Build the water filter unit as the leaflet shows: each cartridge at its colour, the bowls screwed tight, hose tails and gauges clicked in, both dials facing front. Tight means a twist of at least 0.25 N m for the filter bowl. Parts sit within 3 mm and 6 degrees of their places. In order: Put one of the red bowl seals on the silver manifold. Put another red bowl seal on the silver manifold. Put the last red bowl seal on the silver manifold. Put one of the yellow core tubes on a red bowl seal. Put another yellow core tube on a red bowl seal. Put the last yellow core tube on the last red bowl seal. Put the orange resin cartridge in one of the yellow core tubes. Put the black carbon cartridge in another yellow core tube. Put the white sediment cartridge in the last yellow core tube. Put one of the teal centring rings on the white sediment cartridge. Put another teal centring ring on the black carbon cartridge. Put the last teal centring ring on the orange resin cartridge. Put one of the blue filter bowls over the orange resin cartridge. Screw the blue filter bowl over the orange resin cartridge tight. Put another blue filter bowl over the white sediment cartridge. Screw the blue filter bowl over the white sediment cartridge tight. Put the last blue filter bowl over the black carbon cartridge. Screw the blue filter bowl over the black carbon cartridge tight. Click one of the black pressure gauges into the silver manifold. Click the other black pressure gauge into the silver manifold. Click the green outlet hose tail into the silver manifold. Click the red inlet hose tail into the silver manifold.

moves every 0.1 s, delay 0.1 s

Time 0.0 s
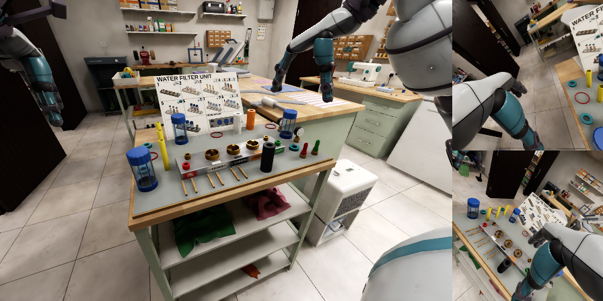C532 R547527367499600500434500575119t521487652i530630654m506630655e642553327 L398535348500600500566500425119t521513652i530370654m506370654e379555250

hold
Ri499500500m500498500
Ri497500500m500476498
Ri494500500m501446482
Ri493500499m502434454
Rm502453449
Rm502481464
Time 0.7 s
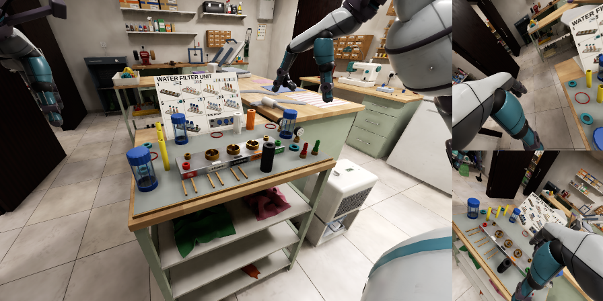C532 R547527367499600500434500575089t521486652i523627654m507564622e642553327 L398535349500600500566500425119t521513652i530370654m506370654e379555250

Rm501495486
Rm500498492
Ri499499500m500500494
R493502501t500503501i499496500 L499500499500503500500e496497495
R482504504t500507501i500494500 L497500496500507500500e488492485
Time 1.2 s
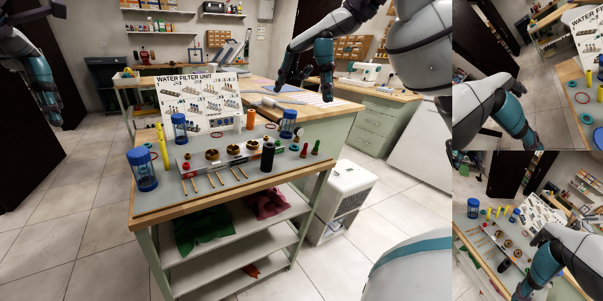C532 R547527367499600500434500575082t521486652i521623655m508554593e642552327 L398535349500600500566500425119t521513652i530370654m506370654e378554249

R468507507500501500500t500510501i500494499 L494500493500511500500e483490478
R456510509t500511501i500493499 L492501490501515500500e480491472
R449512510500501500500t500510500i500492499 L492501490501518499500e479490468
R447513511t500510500i500491500 L492501489500520499500e480491467
R446513511501501501500t500511500i500490496 L492502489500520499500e485498474
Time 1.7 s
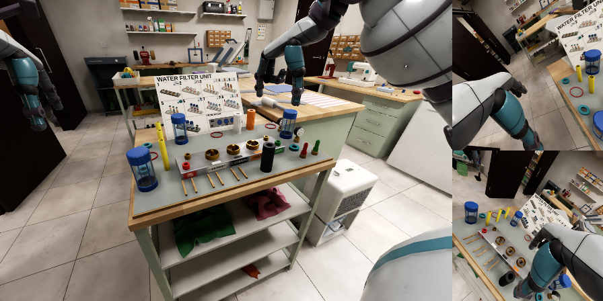C532 R525532372501600499435501576058t522503653i521608655m508555593e638537332 L394535344499600500543500410119t521513652i530370654m506370654e369549236

R447514511t500509498i501490490 L492502489500520499500
R446513511500501501500t500510493i500495494 L492503489500520499500
R446513512500501501500t501508491i500498497 L492504489500520499500
R446513512501501502500t501506501i501494498m500500499 L492506489501519499500
R446513511501501502500t499495505i500499497m500499500 L492508490501518499500
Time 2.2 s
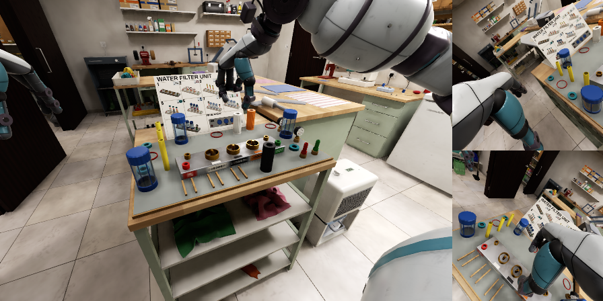C532 R497539378501600499436501577038t522518647i522597646m508555592e624515340 L391537338500600500508500400119t521514652i530370654m506370654e365553227

R446513511t499498500i500500497e461466516 L493508491500516499500
R446513511501501501500t501503492i500503500m500500501e457470517 L495510493499513499500
R446513512501502501500t500510495i500495500m500500498 L496511495500509500500
R446513512t500500497i500500499m500501500 L498512497500505500500
R446513511t499499500i500499500 L499508498
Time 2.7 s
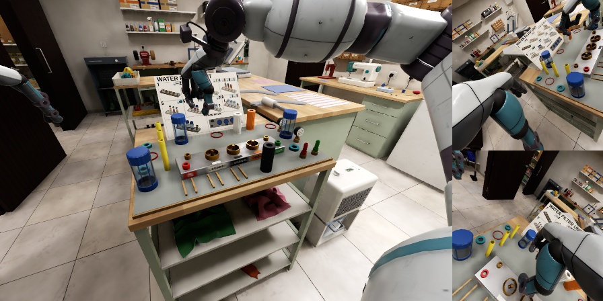C532 R470546383500600499438501579033t522521645i523594644m508554592e601498348 L388542335500600501488501401119t521514652i530370654m506370654e364558223

R446513511501501501500t500503499i500497499m500500498 L499503500500501499500
R446514511t500500499i500501500m500500501e448487512
R446515511500501502500t500502499i500498499m500499499
R447518511500501502500t501497497i500504499m500500502
R449521511 L501500500
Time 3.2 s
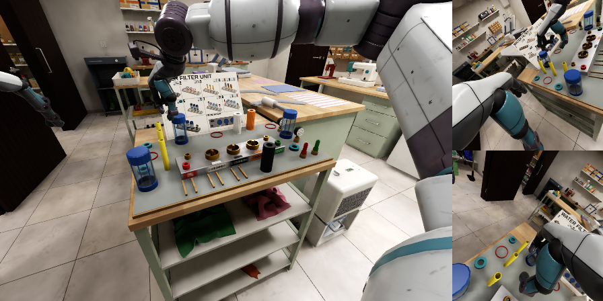C532 R442553389500600499439501580033t522521643i523594643m508554592e573490354 L388543335501600501487501401119t521514652i530370654m506370654e364559223

R454527510501501501500t500498498
R460534508
R471541506501501501500e470515509
R484547504
R494547502
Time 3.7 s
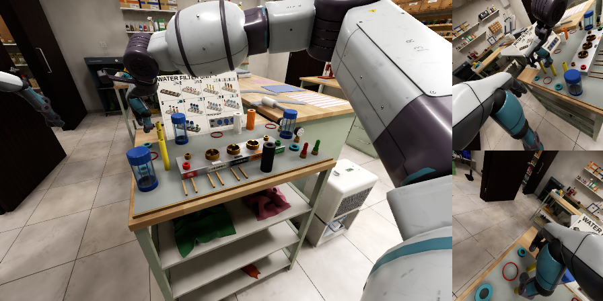C532 R425569392500600499440501580037t523519641i523598643m508555593e554495358 L388543335501600501487501401119t521514652i530370654m506370654e364559223

R499543501
R500534500
R500525499
R500516499
R500508500
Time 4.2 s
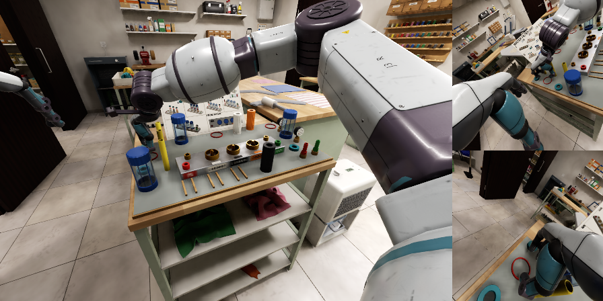C532 R424587392499600499440500580037t523519641i523598643m508555593e551500360 L388543335501600501487501401119t521514652i530370654m506370654e364559223

R500503501
hold
hold
hold
R501501499
R503502499
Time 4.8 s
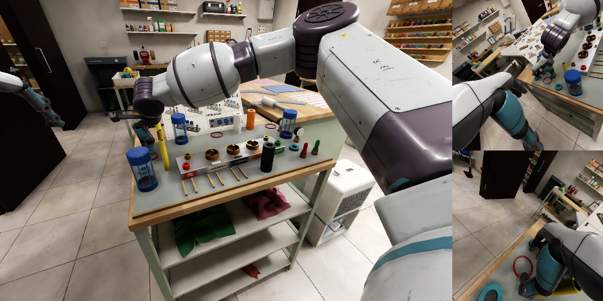C532 R424589393499600500440500580037t523519641i523598643m508555593e551501360 L388543335501600501487501401119t521514652i530370654m506370654e364559223

R505503499501500500500
R503504499
R501505500
R500505500
R500505500
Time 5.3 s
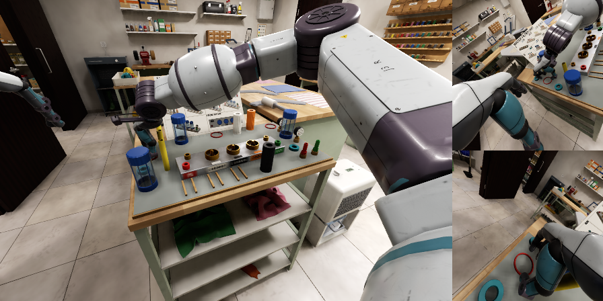C532 R425591392499600500440499580037t523519641i523598643m508555593e552501360 L388543335501600501487501401119t521514652i530370654m506370654e364559223

R500505500
R500506500
R500506500
R500506500
R500505500
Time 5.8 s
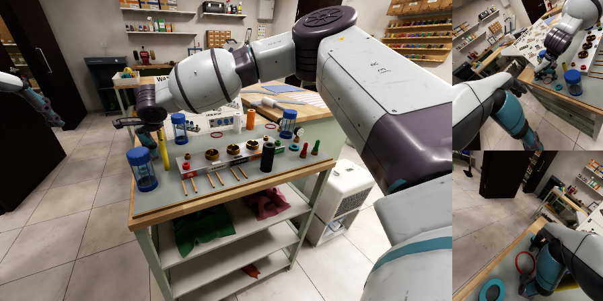C532 R425594392499600500440499580037t523519641i523598643m508555593e551502361 L388543335501600501487501401119t521514652i530370654m506370654e364559223

R500505500t501501498i500499499
R500500500t500503500i500496500m500500499
Rt501506499i501494499m500499496
hold
Rt500503499m500500496
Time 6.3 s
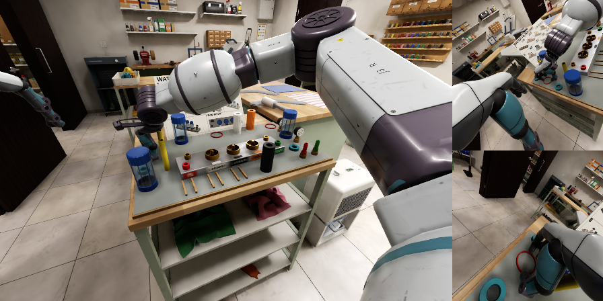C532 R425594392499600500440499580029t523524640i524592642m508554589e551503361 L388543335501600501487501401119t521514652i530370654m506370654e364559223

Ri500500499m500500496
Rm500500496
Rt500496499i499504499m501500500
R500501500t500497499i499503500m500500507
Rt501500499i500499500m500500506
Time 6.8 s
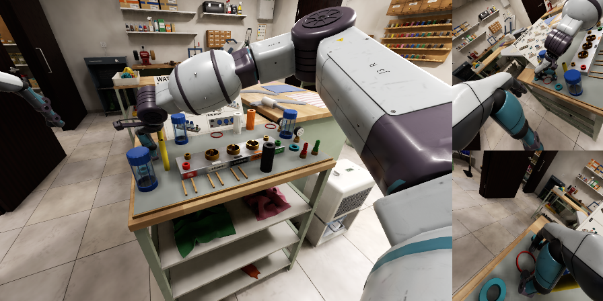C532 R425594392499600500440499580032t523522639i523595641m509554590e551503361 L388543335501600501487501401119t521514652i530370654m506370654e364559223

R500502500t501501496i501499497m500501504
Rt501504494i501497494
R500501500i501498495m500500501
Rt500499502i500500501
Rt499501503i500496502m500500499
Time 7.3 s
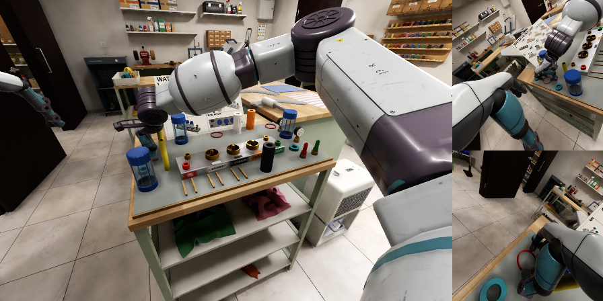C532 R425595392499600500440499580030t524523636i524594637m509554593e551503361 L388543335501600501487501401119t521514652i530370654m506370654e364559223

Rt500503502i501494501m500499496
Rt501506498i501494498
Rm500500496
Rt500506497m500500496
R500493500m500500496
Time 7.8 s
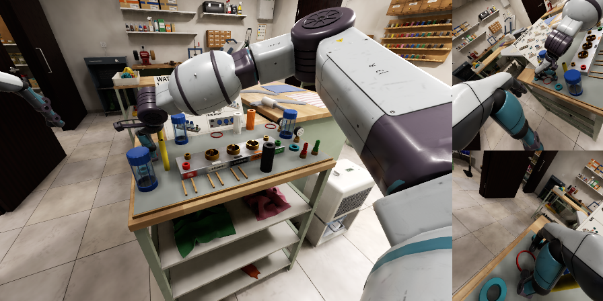C532 R425595392499600500440499580030t525523636i524593638m509554587e551503361 L388543335501600501487501401119t521514652i530370654m506370654e364559223

R500482500m500500496
R500467500m500500496
R501457499
R502450499m500500496
R504449499e511484493
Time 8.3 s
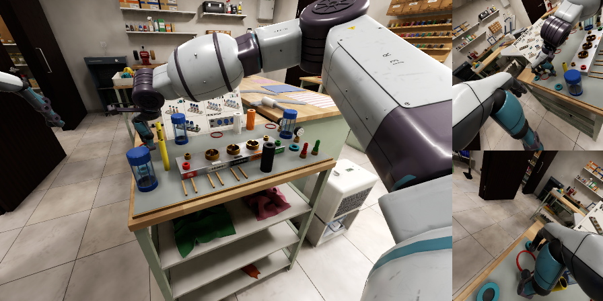C532 R426575392499600501440499580030t524523636i524593638m509554580e554496358 L388543335501600501487501401119t521514652i530370654m506370654e364559223

R511454498
R521462497m500502499
R533472494500498500500
R545481492
R552490491499497500500
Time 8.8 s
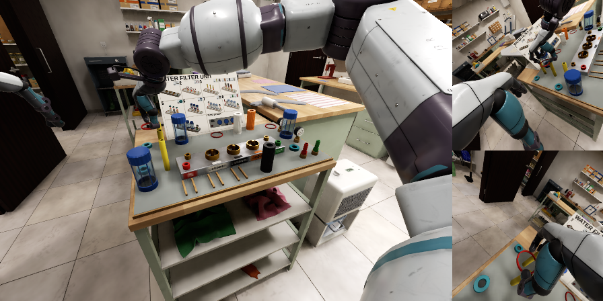C532 R441559389498600501439498579031t524523636i524593638m509556579e570491355 L388543335501600501487501401119t521514652i530370654m506370654e364559223

R554497491
R554503491499497499500
R553506491500497499500e555525492
R553510491500497499500
R553514491499498499500
